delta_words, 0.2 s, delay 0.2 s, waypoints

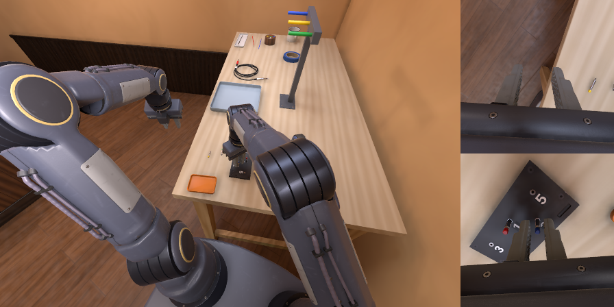R 32 590 423, 0 100 0, -83 0 -56, 16. L -216 494 524, -1 96 26, 100 0 3, 36. Camera 626, 0 79 62, 100 0 0

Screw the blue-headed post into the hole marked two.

R right 0 ccw 46 L right 0 tipaway 0
